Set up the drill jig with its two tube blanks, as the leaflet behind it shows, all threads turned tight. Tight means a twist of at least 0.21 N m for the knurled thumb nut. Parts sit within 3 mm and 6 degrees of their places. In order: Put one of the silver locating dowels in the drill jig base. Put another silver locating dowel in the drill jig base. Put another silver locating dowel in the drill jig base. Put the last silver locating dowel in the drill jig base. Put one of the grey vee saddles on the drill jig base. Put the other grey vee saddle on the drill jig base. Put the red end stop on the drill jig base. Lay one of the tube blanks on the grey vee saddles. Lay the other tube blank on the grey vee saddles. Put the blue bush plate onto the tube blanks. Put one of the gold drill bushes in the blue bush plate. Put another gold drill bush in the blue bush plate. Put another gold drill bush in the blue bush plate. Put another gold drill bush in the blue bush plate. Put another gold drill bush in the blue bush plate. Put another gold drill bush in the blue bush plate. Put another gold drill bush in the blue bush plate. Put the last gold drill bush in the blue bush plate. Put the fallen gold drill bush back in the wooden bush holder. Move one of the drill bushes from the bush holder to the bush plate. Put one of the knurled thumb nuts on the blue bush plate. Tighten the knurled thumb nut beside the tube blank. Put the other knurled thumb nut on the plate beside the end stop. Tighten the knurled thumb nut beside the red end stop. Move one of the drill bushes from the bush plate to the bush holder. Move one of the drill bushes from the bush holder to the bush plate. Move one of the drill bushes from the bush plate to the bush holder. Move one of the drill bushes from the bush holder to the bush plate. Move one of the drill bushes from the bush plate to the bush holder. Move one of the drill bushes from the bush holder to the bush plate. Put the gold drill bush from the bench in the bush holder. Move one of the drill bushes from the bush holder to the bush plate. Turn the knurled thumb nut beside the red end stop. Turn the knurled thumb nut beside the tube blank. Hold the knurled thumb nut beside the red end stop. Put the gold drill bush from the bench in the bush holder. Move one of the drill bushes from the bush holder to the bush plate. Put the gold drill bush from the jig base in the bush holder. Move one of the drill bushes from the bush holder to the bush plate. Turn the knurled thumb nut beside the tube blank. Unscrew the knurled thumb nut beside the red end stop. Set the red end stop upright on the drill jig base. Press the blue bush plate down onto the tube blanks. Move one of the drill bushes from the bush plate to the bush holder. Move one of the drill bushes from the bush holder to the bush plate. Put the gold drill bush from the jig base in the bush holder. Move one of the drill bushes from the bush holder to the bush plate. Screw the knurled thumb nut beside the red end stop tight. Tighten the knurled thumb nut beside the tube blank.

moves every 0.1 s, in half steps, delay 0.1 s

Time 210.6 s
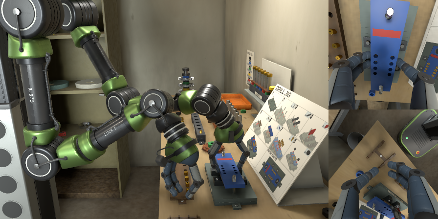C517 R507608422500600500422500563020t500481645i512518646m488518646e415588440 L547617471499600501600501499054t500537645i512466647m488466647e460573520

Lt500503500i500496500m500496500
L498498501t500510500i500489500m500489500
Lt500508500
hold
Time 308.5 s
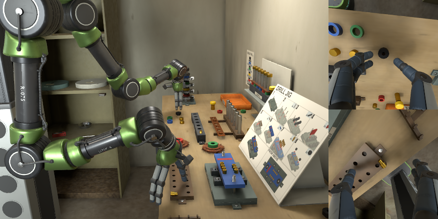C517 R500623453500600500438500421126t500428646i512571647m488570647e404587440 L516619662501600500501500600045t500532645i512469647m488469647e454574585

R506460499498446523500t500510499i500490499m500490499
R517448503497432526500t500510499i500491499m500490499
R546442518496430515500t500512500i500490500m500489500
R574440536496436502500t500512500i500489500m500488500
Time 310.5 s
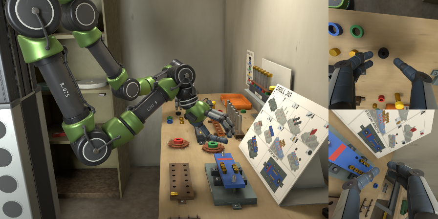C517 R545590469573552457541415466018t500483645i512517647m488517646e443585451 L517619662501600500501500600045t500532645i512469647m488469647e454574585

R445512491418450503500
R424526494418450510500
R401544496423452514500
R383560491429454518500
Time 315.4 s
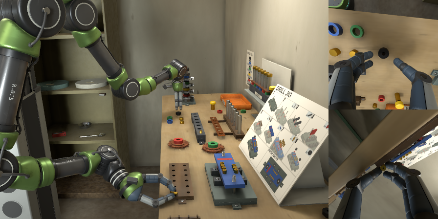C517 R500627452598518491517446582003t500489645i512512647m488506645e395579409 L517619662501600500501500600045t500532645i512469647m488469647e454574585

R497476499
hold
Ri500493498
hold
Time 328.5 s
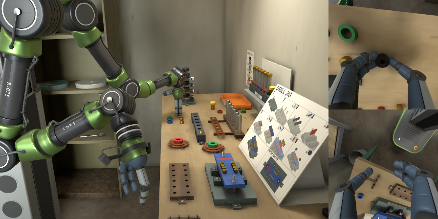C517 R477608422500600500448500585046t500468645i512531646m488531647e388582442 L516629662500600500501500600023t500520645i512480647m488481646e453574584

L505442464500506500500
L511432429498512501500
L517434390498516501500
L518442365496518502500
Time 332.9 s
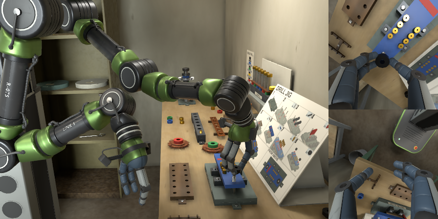C517 R477608422500600500448500585046t500468645i512531646m488531647e388582442 L548607449486599500581511557023t500520645i512480647m488481647e477544497

hold
hold
L498498505
hold
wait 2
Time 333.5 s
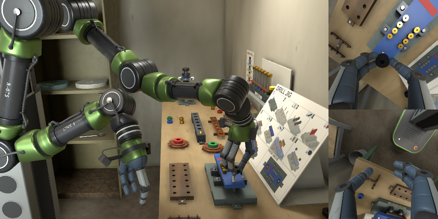C517 R478608422500600500448500585046t500468645i512531646m488531647e388582442 L548607449486599500582511557023t500520645i512480647m488481647e477545497

hold
L497502504498500501500
L496506506496500502500
L496512506
L496512506496500502500
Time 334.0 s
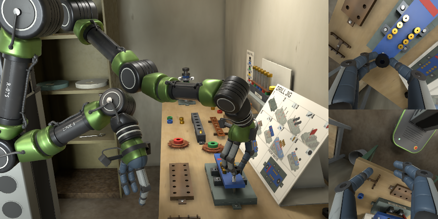C517 R478608422500600500448500585046t500468645i512531646m488531647e388582442 L548607450486599499581512557023t500520645i512480647m488481647e477545498

L495510503
L492506502500500500500
L492504502500500491500
L492502502500500482500
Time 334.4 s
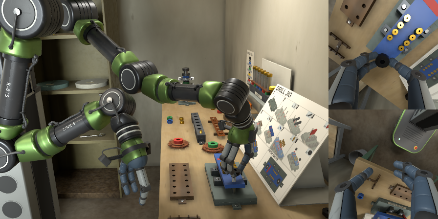C517 R478608422500600500448500585046t500468645i512531646m488531647e388582442 L548609450485599498581513557023t500520645i512480647m488481647e477546498

L492502502501500478500
L493500503501500478500
L495498503499500483500
hold
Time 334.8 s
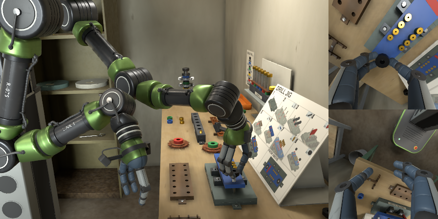C517 R477608422500600500448500585046t500468645i512531646m488531647e388582442 L547610450496600498582504557023t500520645i512480647m488481647e472552500

L497498504500500496500
hold
hold
hold
L499502503
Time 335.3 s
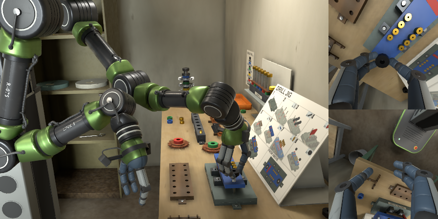C517 R478608422500600500448500585046t500468645i512531646m488531647e388582442 L547610450499600498582502557023t500520645i512480647m488481647e470555501

L499508503
L499512503
L497512504500504500500t500492498m500509497
L499508503500522500500
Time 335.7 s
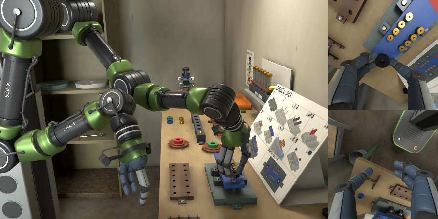C517 R477608422500600500448500585046t500468645i512531646m488531647e388582442 L547611450499600498582502557023t500520645i512480647m488481647e471554500

L499504503500546500500
L499502503500572500500
L499500503500588500500
L499498503499592498500
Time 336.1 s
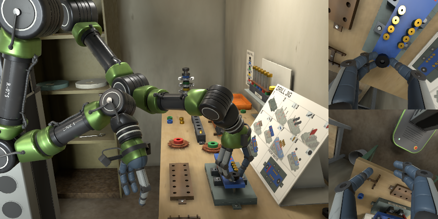C517 R478608422500600500448499585046t500468645i512531646m488531647e388582442 L547612450498600499593502536023t500520645i512480647m488481646e469557503

L499498503499586498500
L499498503499562498500
hold
hold
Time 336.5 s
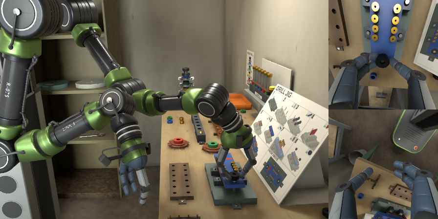C517 R477608422500600500448500585046t500468645i512531646m488531647e388582442 L547612449498600500600502495023t500521645i512480646m488481646e466563508

hold
hold
hold
L495498504t500494498i500507498m500506498
L491498504t500498499i500502499m500502499
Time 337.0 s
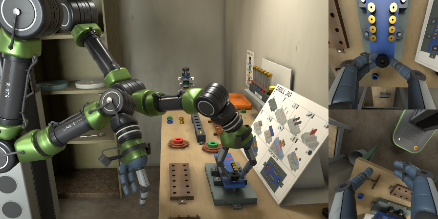C517 R477608422500600500448500585046t500468645i512531646m488531647e388582442 L547612449498600499600502491023t500521645i512480646m488481646e466563508

L489498505t500501500i500499500m500499500
L486498504t500502500i500498500m500498500
L484498503t500502500i500496500m500496500
L482498504t500503500i500495500m500495500
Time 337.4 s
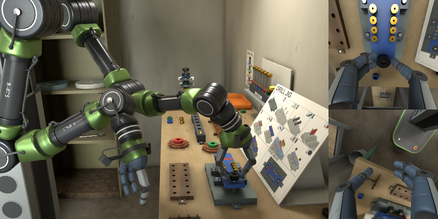C517 R478608422500600500448499585046t500468645i512531646m488531647e388582442 L547612450498600499600502491028t500525646i512479646m488480646e465564509

L482498504501500497500t500510499i500488500m500488500
L484498503t500519499i500481500m500481500
L484498503t500526498i500479500m500478500
L486498502t500517499
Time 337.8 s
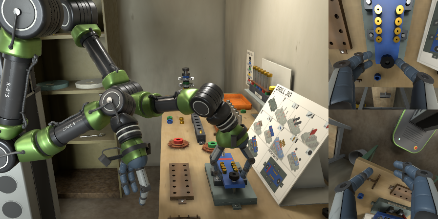C517 R477608422500600500448500585046t500468645i512531646m488531647e388582442 L544612450499600500600501491058t500540645i512464647m488465647e464566509

L486498502t500505500
L487498501t500498501
L487498501t500497501
L486498502i500499500
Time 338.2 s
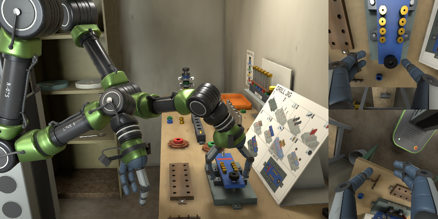C517 R478608422500600500448500585046t500468645i512531646m488531647e388582442 L542612450499600500600501491080t500550645i512453647m488453647e462567510

L483498501
L478498499
L472500487
L466500474
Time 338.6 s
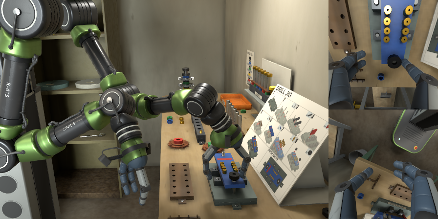C517 R477608422500600500448500585046t500468645i512531646m488531647e388582442 L540612450500600500600500491080t500550645i512453647m488453647e461568510

L452500474
L443500487t500495500
L442500512t500492500
L453500540500500500500t500488501
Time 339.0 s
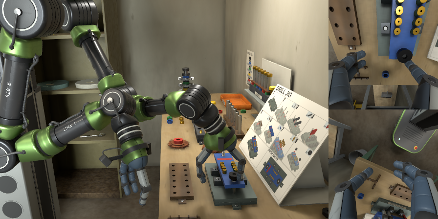C517 R478608421499600500448499585046t500468645i512531646m488531647e388582442 L535612446500600499600500490088t500558644i512453647m488453647e458569509

L476500562t500485501
L505502573t500487501
L538504557t500495500
L554502525t500500501
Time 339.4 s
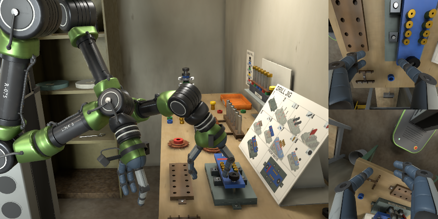C517 R477608422500600500448500585046t500468645i512531646m488531647e387582442 L531612453500600499599500489072t500542645i512453647m488453647e453574515

L551500487t500505500
L539498460t500509500
L513500443t500511500
L484498439t500508500
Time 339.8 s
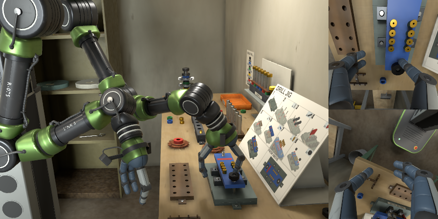C517 R478608422500600500448500585046t500468645i512531646m488531647e388582442 L539612454500600500600500492077t500547646i512453647m488453647e458571514

L456500454t500502500
L442498481t500497500
L442498512t500494500
L454500539t500489501
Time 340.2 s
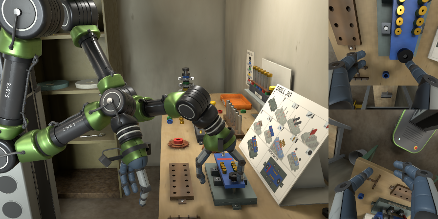C517 R478608421500600500448499585046t500468645i512531646m488531647e388582442 L534612446500600500600500490089t500560644i512453647m488453647e458569510

L480500560t500486501
L507502572t500486501
L538504562t500493500
L555502527t500501500
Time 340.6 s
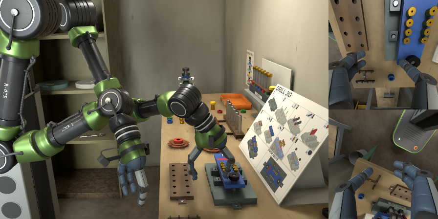C517 R477608421500600500448500585046t500468645i512531646m488531647e387582442 L531612453500600500599500489072t500542645i512453647m488453647e453574515

L554502488t500504500
L540500459t500507500
L512500441t500509500
L482498438t500507500
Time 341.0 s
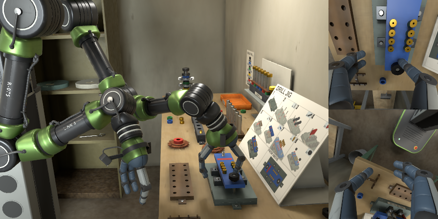C517 R478608422500600500448500585046t500468645i512531646m488531647e388582442 L539613454500600500600500492076t500546645i512453647m488453647e458571514

L455498455
L440498482t500497501
L443500516t500493501
L454500544t500490501
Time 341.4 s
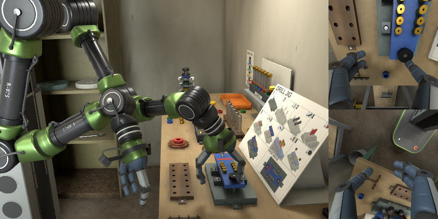C517 R478608421500600501448499585046t500468645i512531646m488531647e387582442 L534613446500600499600500490088t500558645i512453647m488453647e458569510

L481502562t500487501
L509502571t500489501
L539504555t500497500
L555502523
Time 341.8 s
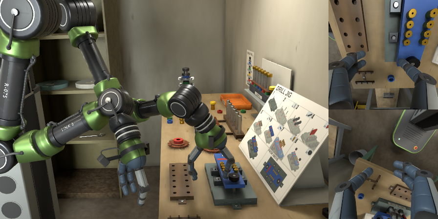C517 R477608422500600500448500585046t500468645i512531646m488531647e387582442 L531613453500600499599500489072t500542646i512453647m488453647e453574515

L552502484t500504500
L538500458t500507500
L511500444t500510500
L483498435t500510500
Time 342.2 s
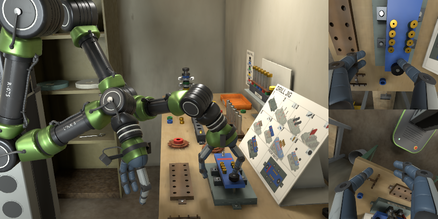C517 R478608423500600500448500585046t500468645i512531646m488531647e388582442 L539613454500600500600500492075t500545646i512453647m488453647e458571514

L455500452t500503500
L440498482t500497500
L441498517t500494501
L453500542t500490501
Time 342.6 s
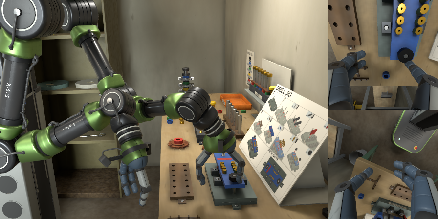C517 R478608421500600501448499585046t500468645i512531646m488531647e387582442 L534613446500600500600500490088t500558644i512453647m488453647e458569510

L463500548t500487501
L471502547t500489501
L481504525t500496500
L488500499t500501500
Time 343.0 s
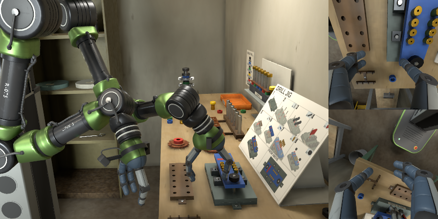C517 R477608422500600500448500585046t500468645i512531646m488531647e387582442 L528613452500600499599500490075t500545646i512453647m488453647e452574515

L492500488t500503500
hold
Lt500502500
hold
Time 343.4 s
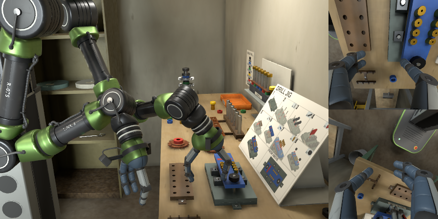C517 R478608422500600500448499585046t500468645i512531646m488531647e388582442 L527613451500600500600500491077t500548646i512453647m488453647e452574515

L497498504
hold
L499496503
L497482504
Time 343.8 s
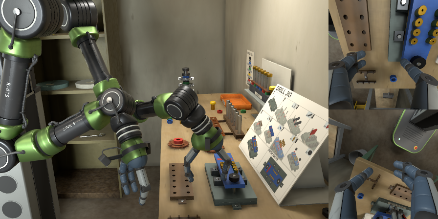C517 R478608422500600500448500585046t500468645i512531646m488531647e388582442 L527613451500600500600500491078t500548646i512453647m488453647e452574514

R502500499 L496464511500498500500
R522500499499496498500 L494458538500492500500
R547504496499492498500 L492460572500486500500
R582508495499488498500 L490472606500480500500
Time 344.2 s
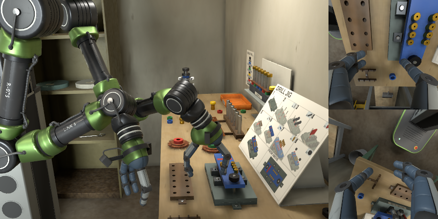C517 R479608421500600500447500585046t500468645i512531646m488531647e388582442 L527609453500600500600500492078t500548646i512453647m488453647e452574515

R609510493500484500500 L488480629500474500500
R628512490500480500500 L486488644500472500500
R638512488500478500500 L486492648500470500500
R640514487499478498500 L485496651502472499500
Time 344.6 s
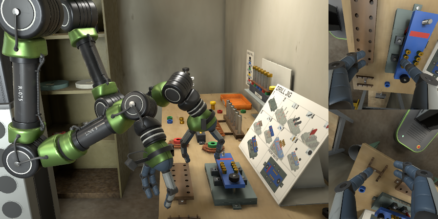C517 R495610420500600500440499580046t500468645i512531646m488531647e403586442 L526606472500600499600500506078t500548646i512453647m488453647e448579524

R640514487499478498500 L485496651502472499500
R640514487499478498500 L483498652503472501500
R640514487499478498500 L485500651501472502500
R640512487499478498500 L485502651501470502500
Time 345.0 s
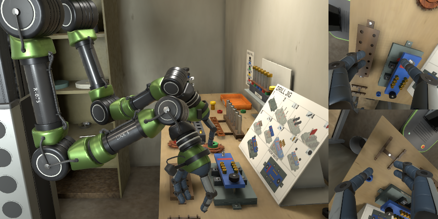C517 R517613417499600500431499572046t500468645i512531646m488531647e423588440 L524605495501600499598500521078t500548646i512453647m488453647e441584534

R640512487499478498500 L485502651500470500500
R640512487499478498500 L484502649502470499500
R640514487499478498500 L484504649502472499500
R635514487501478497500 L484504649502472499500
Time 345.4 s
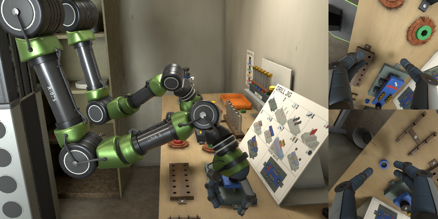C517 R539615415499600500423500564046t500468645i512531646m488531647e442586437 L522606518500600499593500536078t500548646i512453647m488453647e435586543

R629512488501480497500 L485504651502472499500
R615510490501482497500 L485504651503472501500
R598508492499484498500 L484506649501472502500
R574506494499488498500 L484506645501472502500
